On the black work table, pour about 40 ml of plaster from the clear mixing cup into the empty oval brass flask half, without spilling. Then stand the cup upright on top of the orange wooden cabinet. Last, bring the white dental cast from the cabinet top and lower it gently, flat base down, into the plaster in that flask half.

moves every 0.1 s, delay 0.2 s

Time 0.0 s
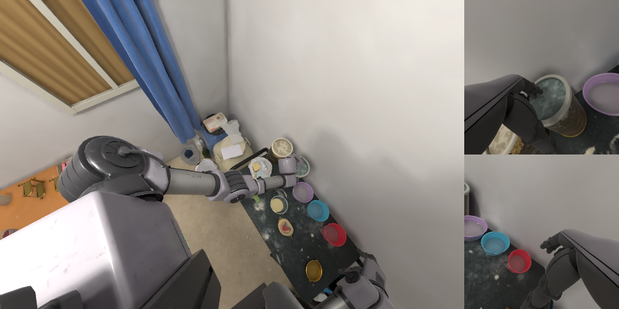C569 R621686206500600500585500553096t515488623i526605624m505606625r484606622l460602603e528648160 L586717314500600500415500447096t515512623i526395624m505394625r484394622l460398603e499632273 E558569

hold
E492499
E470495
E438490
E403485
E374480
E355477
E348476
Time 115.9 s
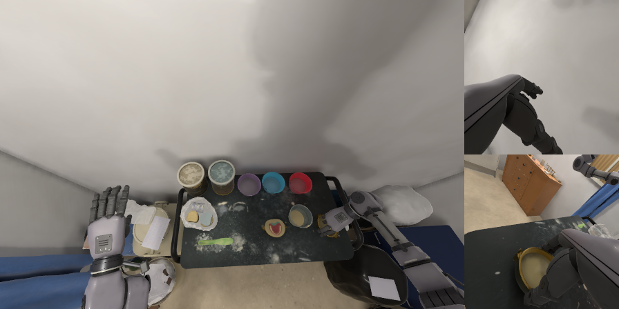C558 R612703277500600500414500449079t515501625i525597627m505592626r488542556l472539552e625621221 L414620281469549582490584446096t515512623i526395624m505394625r484394622l460398603e437643153 E490558

hold
hold
R500492500
R500483500
R502472501
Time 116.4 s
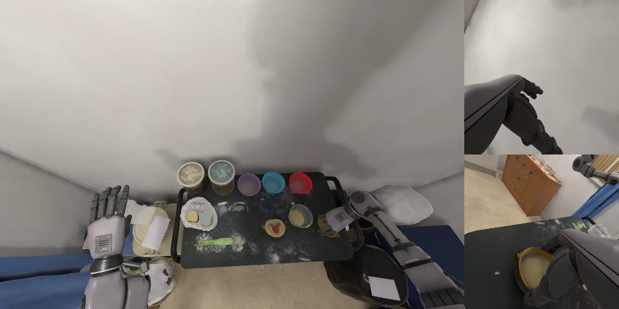C559 R618706273500600500414500449079t515501625i525597627m505592626r488543555l472540551e631624217 L420625277469549582490584446096t515512623i526395624m505394625r484394622l460398603e443648150 E490558

R502465500
R500458501
R495456502500502501500
R482464507500505502500
R469475512500507502500
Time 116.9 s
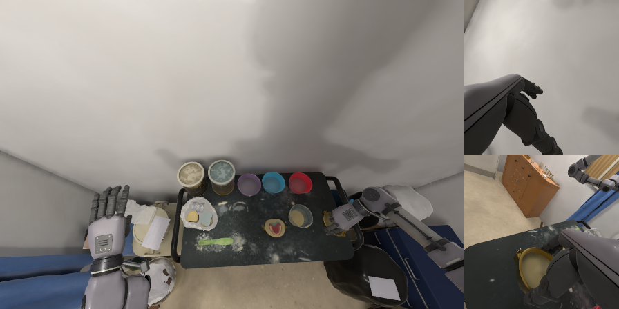C559 R617688274500600500414500449079t515501625i525597627m505592626r488543555l472540551e644599221 L420625277469549582490584446096t515512623i526395624m505394625r484394622l460398603e442648150 E490558

R459488515501509502500
R457496516501510503500
R457500517501510503500
R456500518501511503500
R455500518501511502500
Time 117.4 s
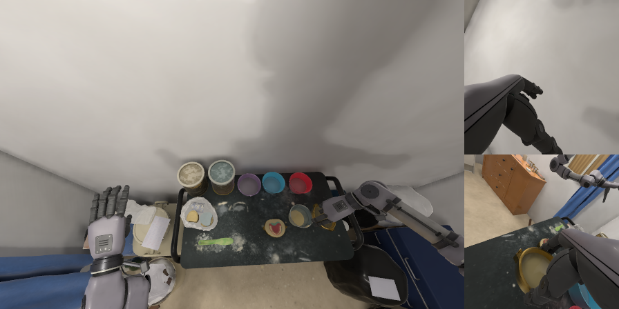C558 R592678284497600501407498463078t515501625i525597627m505592626r488543555l472540551e636600225 L414620281469549582490584446096t515512623i526395624m505394625r484394622l460398603e437643153 E490558

R457501517501510502500
R460501516502509505500
R467501513504508508500
R481500508505505511500
R493501502506502512500
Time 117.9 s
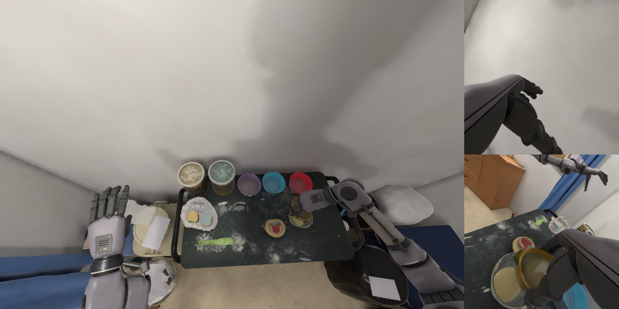C559 R576683289490599504402491480078t515501625i525597627m505592626r488543555l472540551e629627219 L420625277469549582490584446096t515512623i526395624m505394625r484394622l460398603e443648150 E490558

R501501500506500513500
R503500499506500513500
R503499500506501512500
R503498500505501510500
R502498499504500507500t503531498i500490501
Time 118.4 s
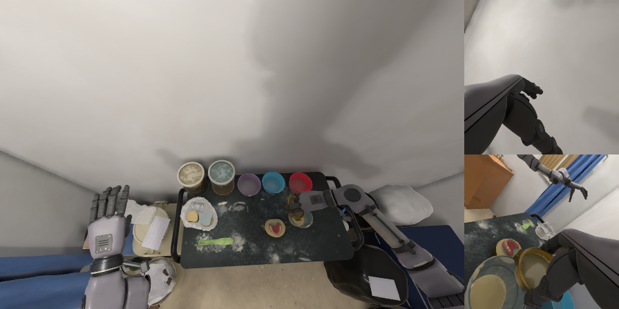C559 R574683290469594514406472480078t515501625i525596627m505592626r488543555l472540551e634621217 L420625277469549582490584446096t515512623i526395624m505394625r484394622l460398603e442648150 E490558

R502499500503499505500
R501499500
R500499500500500501500
Rt501534499i500491502m500484498
hold
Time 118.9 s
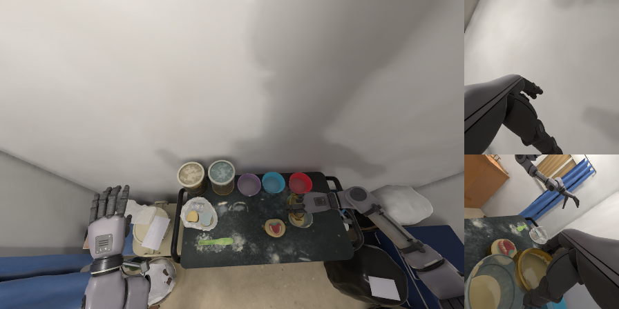C559 R574683290461590518409465478079t516499625i525596627m505590626r488543555l472540551e635619217 L420625277469549582490584446096t515512623i526395624m505394625r484394622l460398603e442648150 E490558

hold
hold
hold
hold
hold
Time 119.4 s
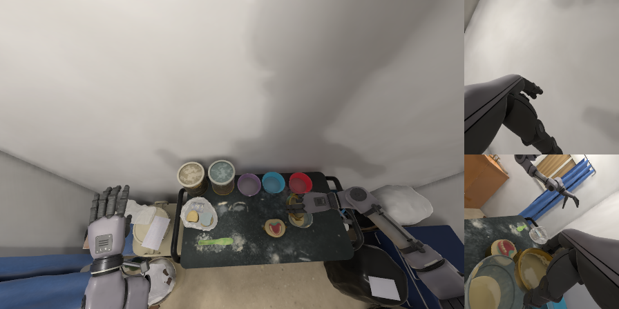C559 R574683290461591518409465479079t516500625i525596627m505591626r488543555l472540551e635619217 L420625277469549582490584446096t515512623i526395624m505394625r484394622l460398603e442648150 E490558

hold
hold
R501499500501500502500
R501498500501500503500
R502498500502500504500i500492501
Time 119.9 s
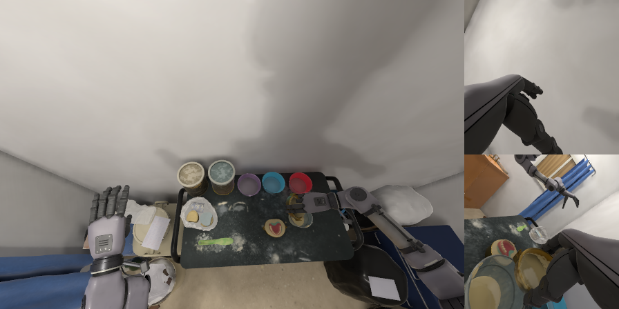C559 R574683290461590518409464479079t516500625i525596627m505591626r488543555l472540551e635619217 L420625277469549582490584446096t515512623i526395624m505394625r484394622l460398603e443648150 E490558

R501498500502500504500
R501499499502500504500
R501499500502500503500
R501498500501500502500
R501498500501500502500
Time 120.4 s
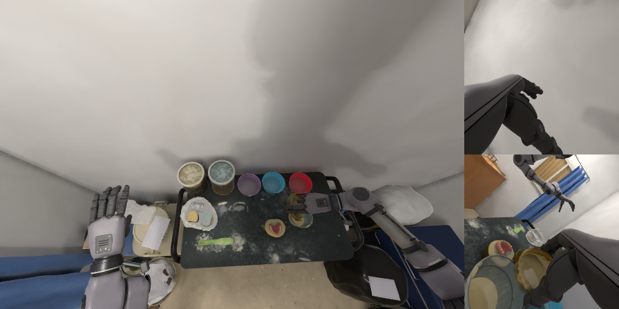C559 R575683289455587521412459477079t515499625i525596627m505591626r488543555l472540551e636618217 L420625277469549582490584446096t515512623i526395624m505394625r484394622l460398603e442648150 E490558

hold
Rt501534498i500491501
Ri500491501
Ri500491501
Ri501491501
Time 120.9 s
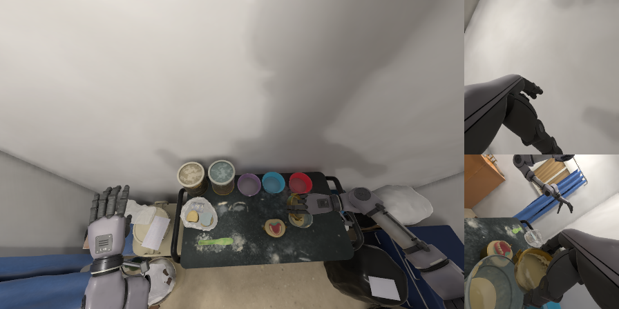C559 R575682289453586522412458477079t515499625i525596627m505591626r488543555l472540551e636617217 L420625277469549582490584446096t515512623i526395624m505394625r484394622l460398603e442648150 E490558

Ri501491501
Ri501491501
Ri501491501
Ri501491501
Ri501491501
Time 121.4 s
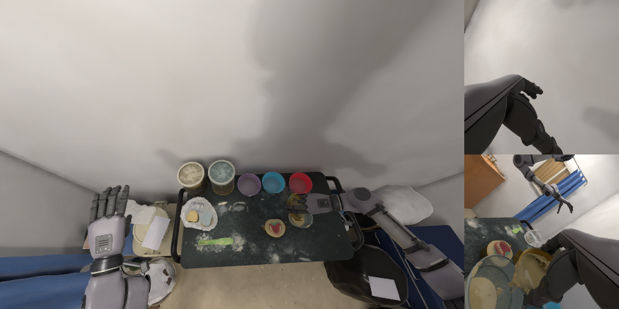C559 R575682289453586522412458477079t515500625i525596627m505591626r488543555l472540551e636617217 L420625277469549582490584446096t515512623i526395624m505394625r484394622l460398603e442648150 E490558

Ri501491501
Ri501491501
Ri501491501
Ri501491501
R500499500500499500500i501491501
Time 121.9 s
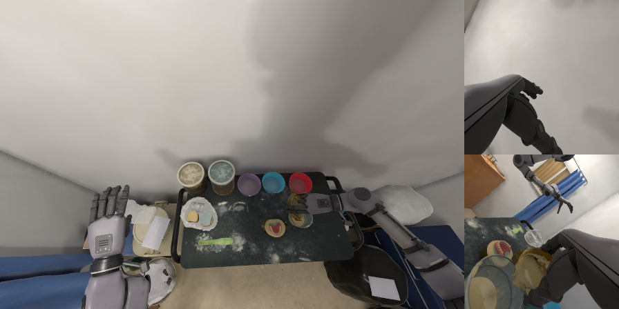C559 R575682289453586522412458477079t515500625i525596627m505591626r488543555l472540551e636617217 L420625277469549582490584446096t515512623i526395624m505394625r484394622l460398603e442648150 E490558

R500499500500499501500i501491501
Ri501491501
R501499500501500501500i501491501
Ri501492501
Ri501492501
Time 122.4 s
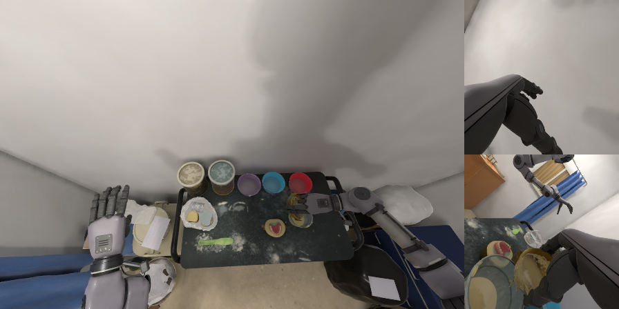C559 R575682289452585522413457476079t515500625i525596627m505591626r488543555l472540551e636618217 L420625277469549582490584446096t515512623i526395624m505394625r484394622l460398603e443648150 E490558

R500499501i501491501
Ri501491501
Ri501491501
Ri501492501m499483497
Ri499489501
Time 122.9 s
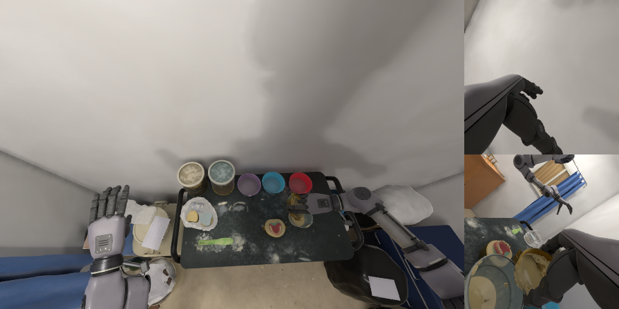C559 R575682290452585522413457476078t515500625i525596627m505591626r488543555l472540551e636618217 L420625277469549582490584446096t515512623i526395624m505394625r484394622l460398603e443648150 E490558

hold
hold
hold
hold
hold
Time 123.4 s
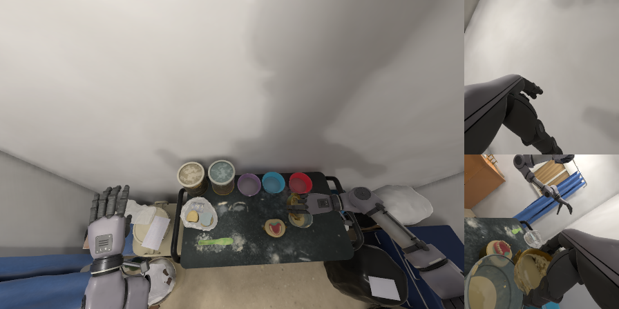C559 R575682290452585522413457476078t515499625i525595627m505591626r488543555l472540551e636618217 L420625277469549582490584446096t515512623i526395624m505394625r484394622l460398603e442648150 E490558

hold
hold
hold
hold
R500499500499500499500
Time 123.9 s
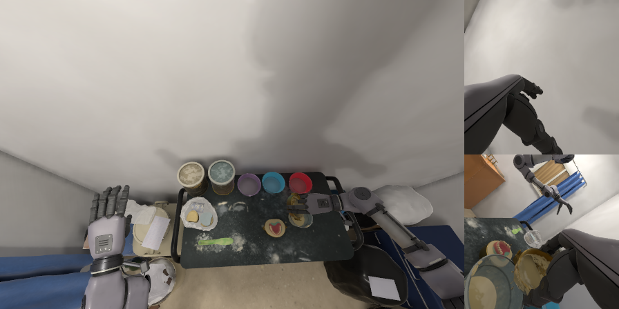C559 R575682290452585522413457476078t515499625i525595627m505591626r488543555l472540551e636618217 L420625277469549582490584446096t515512623i526395624m505394625r484394622l460398603e442648150 E490558

R499499500498500497500
R498500500497500494500
R498501501496500492500
R498501501496500491500
R498501501496500491500
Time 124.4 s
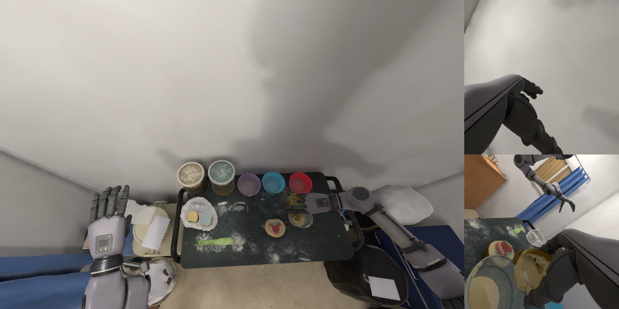C559 R574683289458589518410463478078t515499625i525595627m505591626r488543555l472540551e635619217 L420625277469549582490584446096t515512623i526395624m505394625r484394622l460398603e443648150 E490558

R498500501496500492500
R499500502497500493500
R499500501498500495500
R500500500499501497500
hold
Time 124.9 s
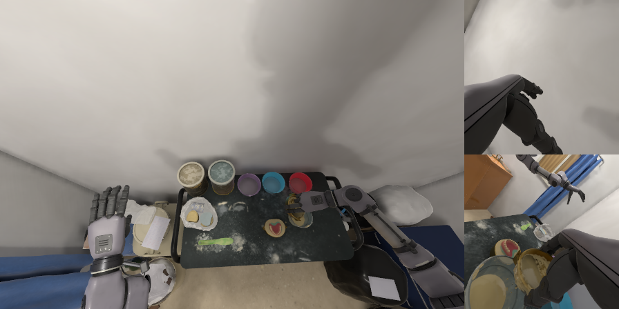C559 R574684290470595513406473480078t515499625i525595627m505591626r488543555l472540551e633623217 L420625277469549582490584446096t515512623i526395624m505394625r484394622l460398603e443648150 E490558

hold
hold
hold
hold
hold
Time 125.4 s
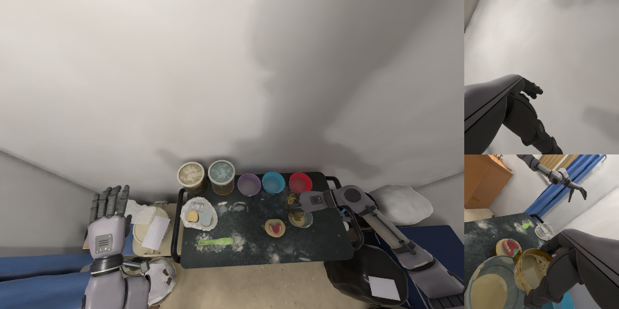C559 R574684289472595513405474480078t515499625i525595627m505591626r488543555l472540551e633622217 L420625277469549582490584446096t515512623i526395624m505394625r484394622l460398603e443648150 E490558

hold
hold
hold
R500499501
hold
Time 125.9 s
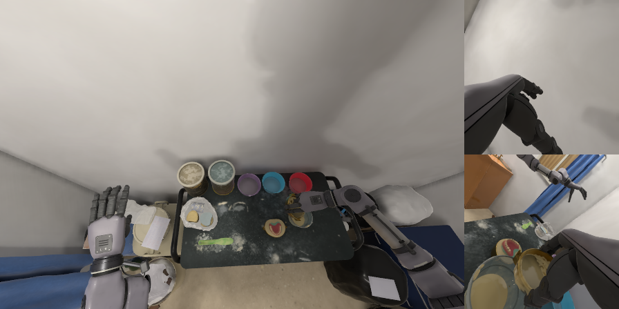C559 R574684289472595513405474480078t515499625i525595627m505591626r488543555l472540551e633622217 L420625277469549582490584446096t515512623i526395624m505394625r484394622l460398603e442648150 E490558

hold
hold
hold
hold
hold
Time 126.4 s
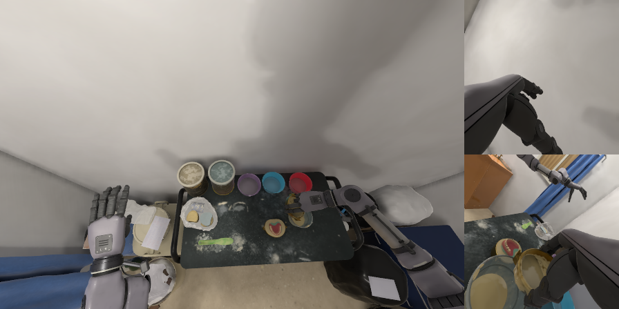C559 R574684290472595513405474481078t515499625i525595627m505591626r488543555l472540551e633623217 L420625277469549582490584446096t515512623i526395624m505394625r484394622l460398603e442648150 E490558

hold
hold
Rt503534498i499490501
hold
hold
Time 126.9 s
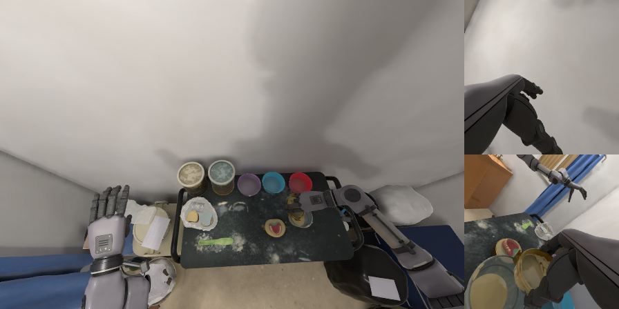C559 R574684290471595513405474480078t515499625i525595627m505591626r488543555l472540551e633623217 L420625277469549582490584446096t515512623i526395624m505394625r484394622l460398603e442648150 E490558

R500499500499499498500
R500498501498499495500
R499498501497500492500
R499498502496500491500
R499497501495500489500
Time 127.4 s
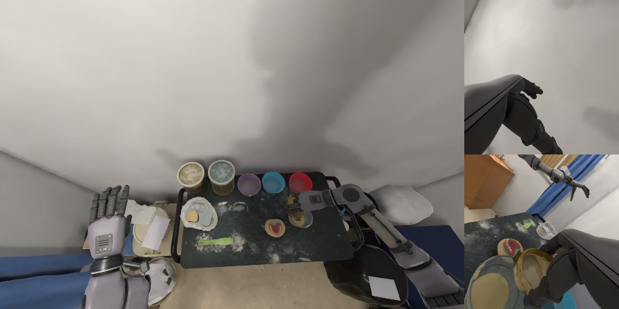C559 R574684290477597510404480480078t515499625i525595627m505591626r488543555l472540551e631625218 L420625277469549582490584446096t515512623i526395624m505394625r484394622l460398603e443648150 E490558

R501496500495499488500
R511494496495497489500
R524494492496494492500
R535495489497492495500
R540497486498491498500
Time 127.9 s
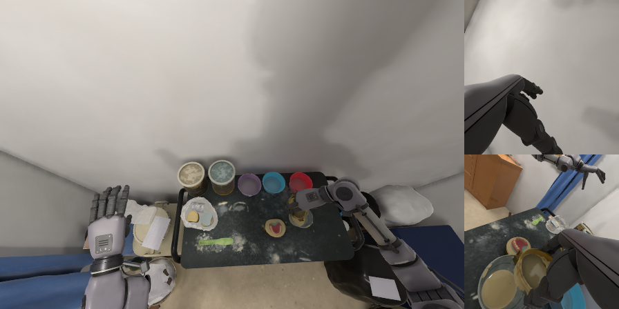C559 R579682288495600502403495477078t515500625i525595627m505591626r488543555l472540551e629627220 L420625277469549582490584446096t515512623i526395624m505394625r484394622l460398603e443648150 E490558

R541498485499491500500
R541497485499490500500
R542497486499490500500
R541498486499491500500
R541499485499491500500
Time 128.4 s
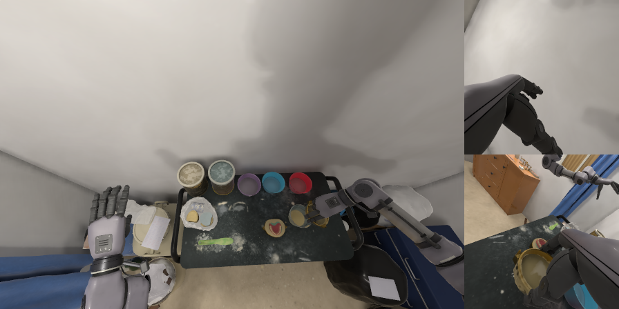C559 R600681281497600499408496461078t515500625i525595627m505591626r488543555l472540551e642605222 L420625277469549582490584446096t515512623i526395624m505394625r484394622l460398603e442648150 E490558

R539502486499491500500
R532514489499492500500
R521528492500495500500
R510538495500497500500
R503540499
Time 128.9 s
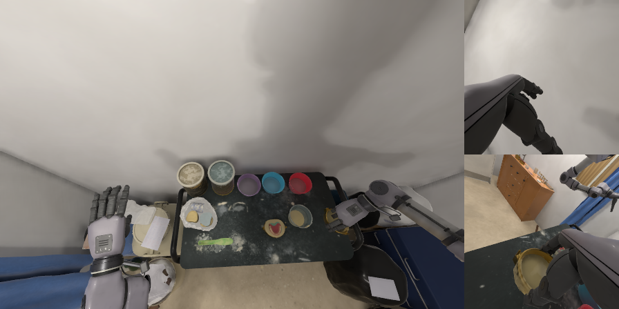C558 R612683278496600497414495449078t515500625i525595627m505591626r488543555l472540551e637597225 L414620281469549582490584446096t515512623i526395624m505394625r484394622l460398603e436643153 E490558

R499538501
R498534501
R498525501
R499517501
R500508501
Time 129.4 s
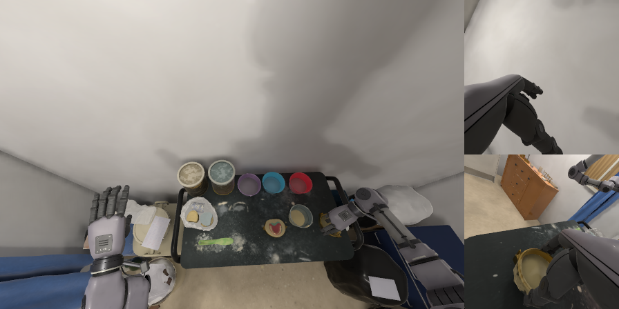C559 R618705274496600497415495448078t515500625i525595627m505591626r488543555l472540551e631625219 L420625277469549582490584446096t515512623i526395624m505394625r484394622l460398603e443648150 E490558

hold
hold
hold
hold
R500500500
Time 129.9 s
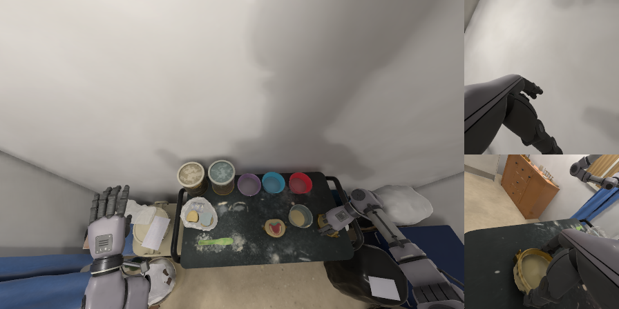C559 R618708274496600497415495448078t515500625i525595627m505591626r488543555l472540551e629627220 L420625277469549582490584446096t515512623i526395624m505394625r484394622l460398603e443648150 E490558

R500502500
R500504501
R500505501500501500500
R500505500
R501505499
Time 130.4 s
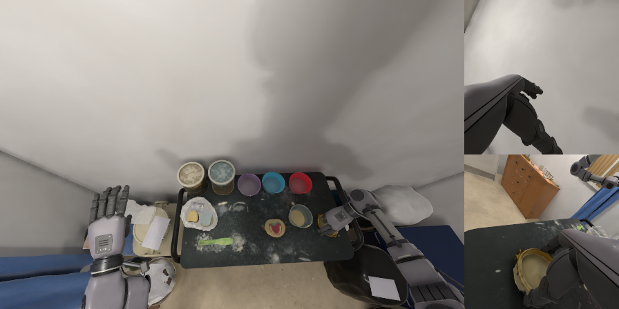C559 R618709274496600497414495448078t515500625i525595627m505591626r488543555l472540551e628629220 L420625277469549582490584446096t515512623i526395624m505394625r484394622l460398603e442648150 E490558

R501505500
R500499500
hold
hold
hold
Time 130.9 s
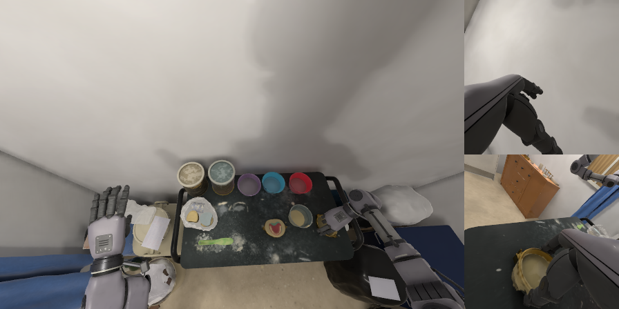C558 R612706278497600497414496449078t515500625i525595627m505591626r488543555l472540551e621624224 L414620281469549582490584446096t515512623i526395624m505394625r484394622l460398603e437643153 E490558

hold
hold
hold
hold
hold
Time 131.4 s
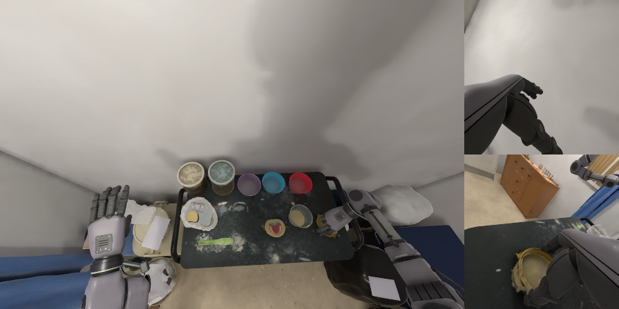C558 R612706278497600497414496449078t515500625i525595627m505591626r488543555l472540551e621624224 L414620281469549582490584446096t515512623i526395624m505394625r484394622l460398603e437643153 E490558

R500500500t501520500i500494501m500490499
Rt500503500i500499500m500498500
Rt500499500i500501500m500501500
R501500500
Rt500501501i500502500m500502500
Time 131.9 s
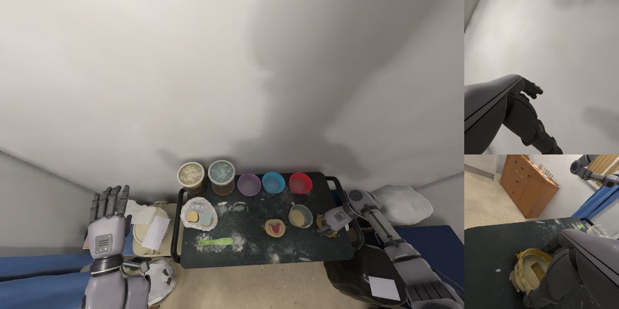C558 R612706278497600497414496449081t515497624i525595627m505592626r488543555l472540551e621625224 L414620281469549582490584446096t515512623i526395624m505394625r484394622l460398603e437643153 E490558

Rt500501501i500502500
Rt500497501m500504500
Rt501491499i501505499m500510500r500498504l500499503
Rt501490497i501507498m500512499r500497506l500499504
Rt500493498i501506498r500497507l500499505
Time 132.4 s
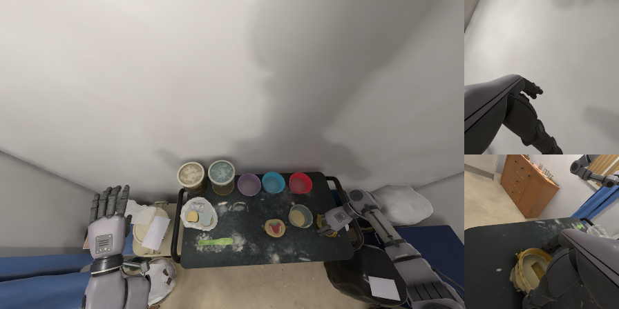C558 R612706278497600497414496449089t515494625i525598627m505597626r488542556l472540551e621624224 L414620281469549582490584446096t515512623i526395624m505394625r484394622l460398603e437643153 E490558

Rt500498500i500505499r500499506l500499505
Rr500500505l500499504
Rr500501503l500499503
hold
Ri500501500
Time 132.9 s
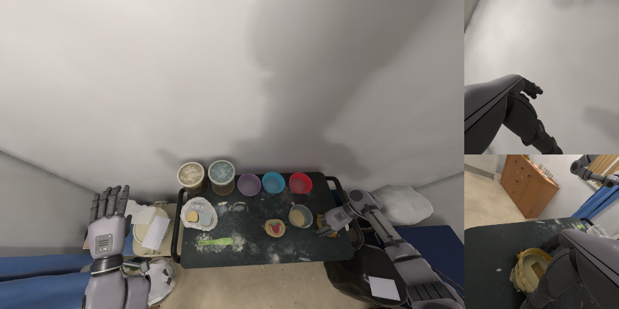C558 R612706278497600497414496449096t515488623i526605625m505606625r489540565l473538558e621624224 L414620281469549582490584446096t515512623i526395624m505394625r484394622l460398603e437643153 E490558

Rl500500501
hold
hold
hold
hold
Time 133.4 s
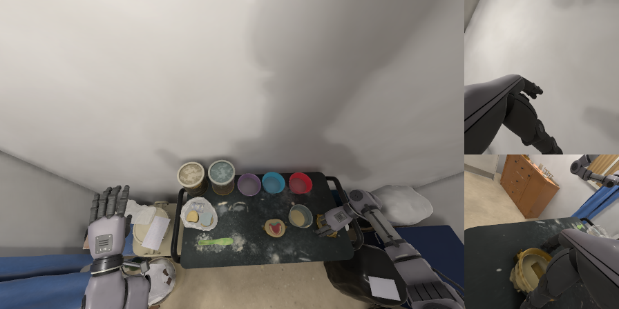C558 R612706278497600497414496449096t515488623i526606624m505606625r489540566l473538560e621624224 L414620281469549582490584446096t515512623i526395624m505394625r484394622l460398603e437643153 E490558

R500497500
R500488500
R501476500
R501462501
R501452500
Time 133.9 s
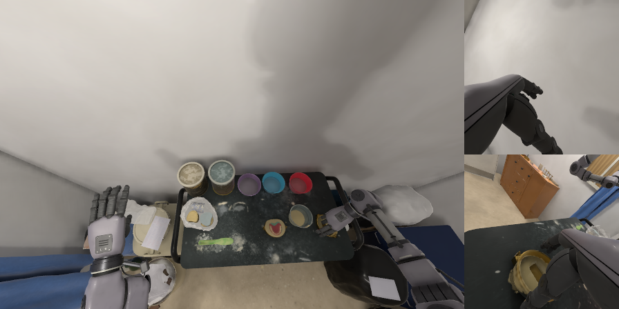C558 R612701278497600497414496449096t515488623i526606624m505606625r489540566l473538560e625620223 L414620281469549582490584446096t515512623i526395624m505394625r484394622l460398603e437643153 E490558

R501445500
R500445501498502500500
R498451503496507499500
R496463505493511498500
R494480507492514497500
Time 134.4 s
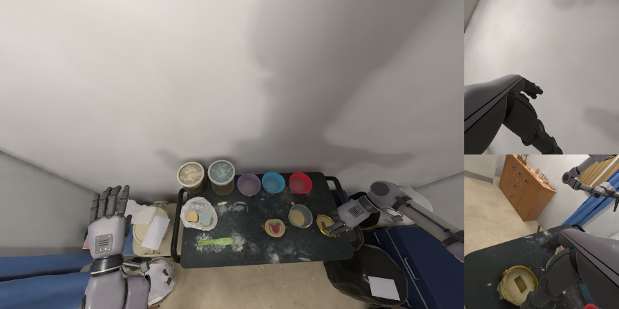C559 R618680274498600495412496452096t515488623i526606624m505606625r489540566l473538560e646586227 L420625277469549582490584446096t515512623i526395624m505394625r484394622l460398603e442648150 E490558

R494494508491516496500
R494500507490518496500
R495501508490518496500
R496500509490517496500
R496501509490516497500
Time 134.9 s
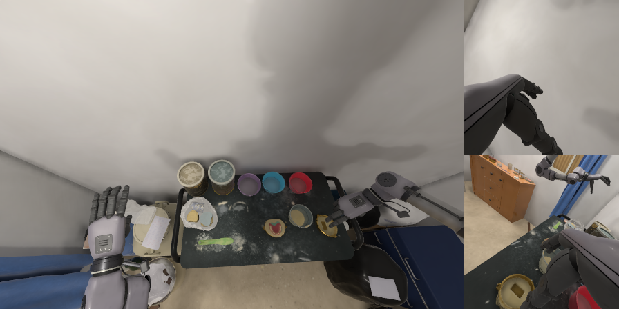C559 R615675278502598479402497479096t515488623i526606624m505606625r489540566l473538560e646589227 L420625277469549582490584446096t515512623i526395624m505394625r484394622l460398603e442648150 E490558

R495501508489517499500
R496501508489517500500
R497501508489517501500
R497501508490516501500
R496501507490516501500
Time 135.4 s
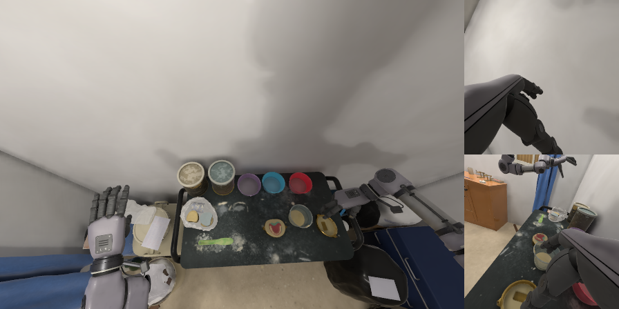C558 R607670285495592461400498509096t515488623i526606624m505606625r489540566l473538560e636599230 L414620281469549582490584446096t515512623i526395624m505394625r484394622l460398603e437643153 E490558

R497501507490516502500
R497501507490517503500
R497501508490517504500
R498501507491516505500
R498501507491516505500
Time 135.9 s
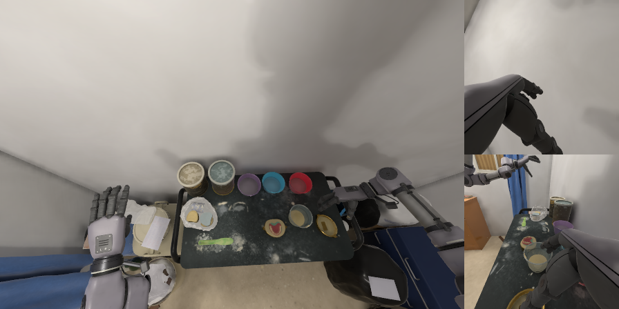C558 R605670288477583449408499539096t515488623i526606624m505606625r489540566l473538560e633605231 L414620281469549582490584446096t515512623i526395624m505394625r484394622l460398603e437643153 E490558

R497501507491517505500
R497502506491517506500
R498504506491517506500
R498507506492517507500
R497510506493517508500
